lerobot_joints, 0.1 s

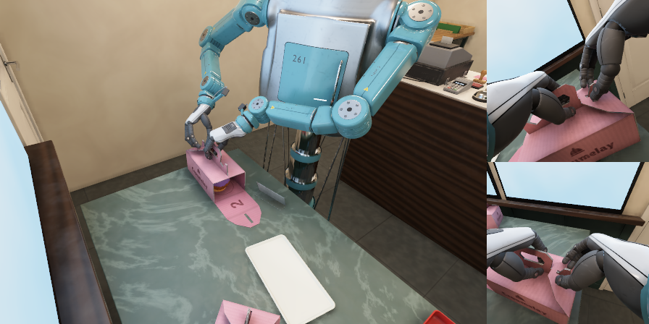R joints -33 57 -10 129 -5 -33 105, 328 -273 112, 29 54 -79, 89 -46 1, 26, tips 15 25 124, 21 68 125, 4 65 124. L joints 49 -8 -100 82 -5 -60 95, 348 -222 97, 14 -34 -93, -88 38 -27, 1, tips 14 -41 122, 19 -57 125, 5 -57 125. Torso joints 456. Base. Camera 991 259 641, -71 -40 -58, -51 86 3
{"right_j1.pos": -33.4, "right_j2.pos": 56.6, "right_j3.pos": -10.3, "right_j4.pos": 128.5, "right_j5.pos": -4.6, "right_j6.pos": -33.3, "right_j7.pos": 104.5, "right_grip.pos": 27, "right_thumb_x.pos": 15.3, "right_thumb_y.pos": 25.5, "right_thumb_z.pos": 124.5, "right_index_x.pos": 20.7, "right_index_y.pos": 67.9, "right_index_z.pos": 125.3, "right_middle_x.pos": 4.2, "right_middle_y.pos": 65.1, "right_middle_z.pos": 123.6, "left_j1.pos": 49.3, "left_j2.pos": -8.0, "left_j3.pos": -100.2, "left_j4.pos": 81.7, "left_j5.pos": -5.2, "left_j6.pos": -60.3, "left_j7.pos": 95.0, "left_grip.pos": 1, "left_thumb_x.pos": 13.5, "left_thumb_y.pos": -41.0, "left_thumb_z.pos": 122.0, "left_index_x.pos": 19.0, "left_index_y.pos": -56.7, "left_index_z.pos": 125.3, "left_middle_x.pos": 4.9, "left_middle_y.pos": -57.0, "left_middle_z.pos": 125.3, "t1.pos": 455.8, "forward.pos": 0.0, "left.pos": 0.0, "turn_left.pos": 0.0}

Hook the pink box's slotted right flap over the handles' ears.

{"right_j1.pos": -31.6, "right_j2.pos": 56.9, "right_j3.pos": -11.9, "right_j4.pos": 128.9, "right_j5.pos": -3.4, "right_j6.pos": -35.3, "right_j7.pos": 103.9, "right_grip.pos": 32, "right_thumb_x.pos": 15.5, "right_thumb_y.pos": 26.0, "right_thumb_z.pos": 124.6, "right_index_x.pos": 20.7, "right_index_y.pos": 68.0, "right_index_z.pos": 125.3, "right_middle_x.pos": 3.4, "right_middle_y.pos": 74.7, "right_middle_z.pos": 129.3, "left_j1.pos": 49.6, "left_j2.pos": -5.0, "left_j3.pos": -95.7, "left_j4.pos": 84.6, "left_j5.pos": 1.0, "left_j6.pos": -57.8, "left_j7.pos": 89.6, "left_grip.pos": 4, "left_thumb_x.pos": 13.5, "left_thumb_y.pos": -39.0, "left_thumb_z.pos": 122.0, "left_index_x.pos": 18.0, "left_index_y.pos": -58.7, "left_index_z.pos": 124.3, "left_middle_x.pos": 4.9, "left_middle_y.pos": -58.3, "left_middle_z.pos": 125.0, "t1.pos": 456.1, "forward.pos": -0.1, "left.pos": -0.2, "turn_left.pos": 0.0}
